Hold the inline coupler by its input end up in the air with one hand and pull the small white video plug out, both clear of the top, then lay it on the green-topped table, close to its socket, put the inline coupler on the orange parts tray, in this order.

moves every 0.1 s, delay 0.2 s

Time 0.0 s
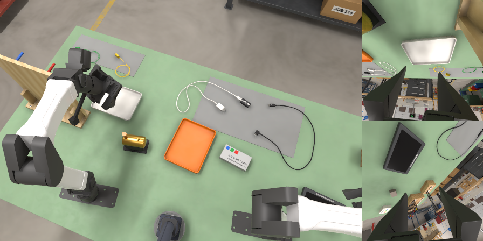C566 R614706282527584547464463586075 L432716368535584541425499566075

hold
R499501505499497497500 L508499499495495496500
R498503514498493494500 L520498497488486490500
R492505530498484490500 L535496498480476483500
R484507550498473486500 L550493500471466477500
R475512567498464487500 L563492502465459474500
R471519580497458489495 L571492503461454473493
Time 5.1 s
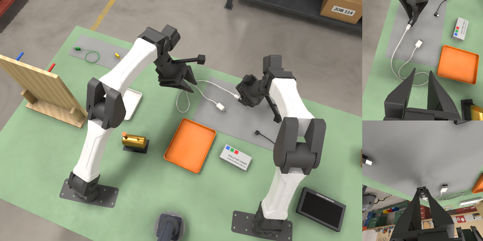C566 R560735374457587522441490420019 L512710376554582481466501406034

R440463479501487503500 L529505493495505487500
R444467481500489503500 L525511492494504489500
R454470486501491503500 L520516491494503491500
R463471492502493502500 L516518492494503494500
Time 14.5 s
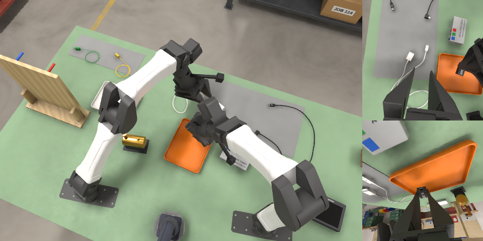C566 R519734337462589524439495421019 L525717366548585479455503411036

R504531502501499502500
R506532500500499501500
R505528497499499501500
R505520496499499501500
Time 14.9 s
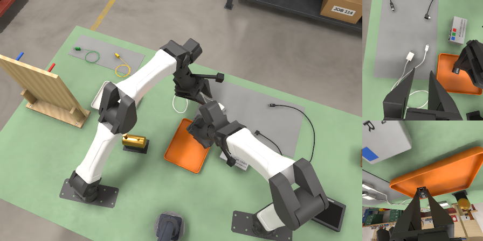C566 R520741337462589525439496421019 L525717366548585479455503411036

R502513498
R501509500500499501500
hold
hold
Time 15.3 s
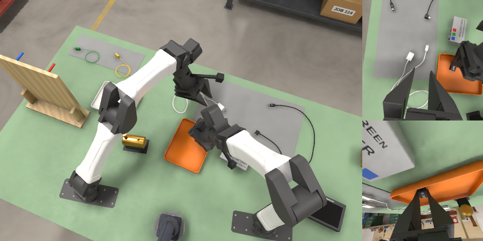C566 R521744336461589524439495421019 L525717366548585479455503411036

R502508498499499500511
hold
hold
hold
R504497495498499499503
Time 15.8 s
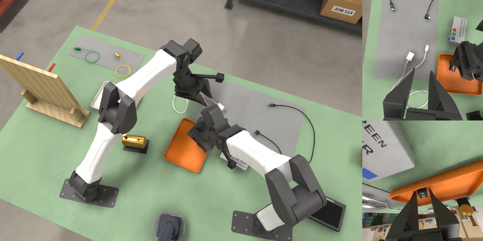C566 R521744336461589525439495421030 L525717366548585479455503411036

R508479489496498499500
R516459479494498497503
R526439467493497496500
R531425466495497497503
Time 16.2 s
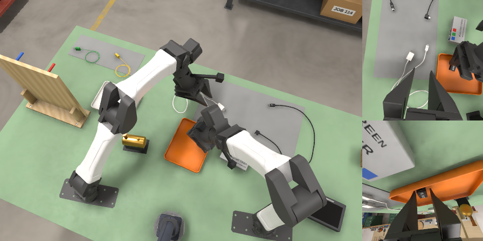C566 R522744335461589524440495420036 L525717366548585479455503411036

R533424467498497499500
R532437471499498499503
R526454479499499500500
R518470486499499500500
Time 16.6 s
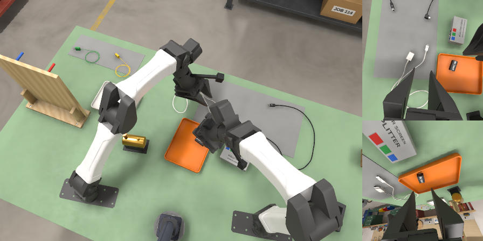C566 R529724330462589525440497420042 L525717366548585479455503411036

hold
hold
hold
hold
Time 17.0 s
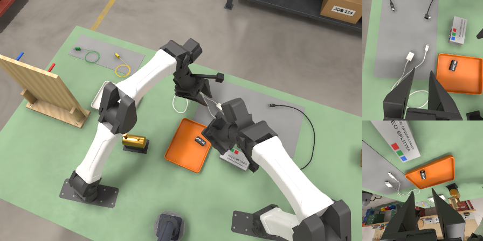C566 R533719327463590524439496421042 L525717366548585479455503411036

hold
hold
hold
hold
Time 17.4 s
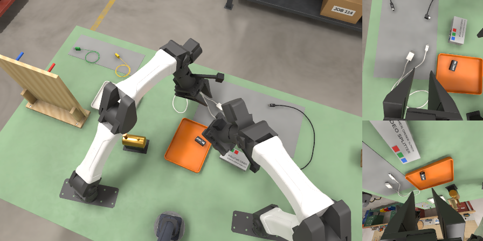C566 R534719326463590522440495420042 L525717366548585479455503411036

hold
hold
hold
hold
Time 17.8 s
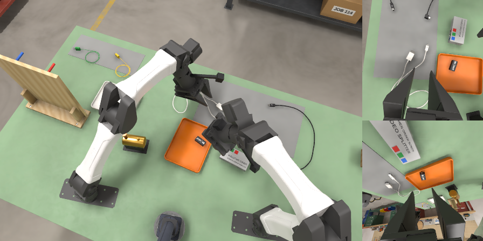C566 R534719326463590522440495420042 L525717366548585479455503411036

hold
hold
hold
hold
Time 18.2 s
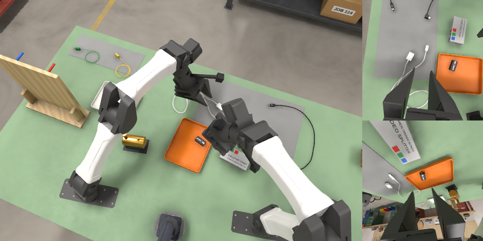C566 R534719326463590522440495420042 L525717366548585479455503411036

done
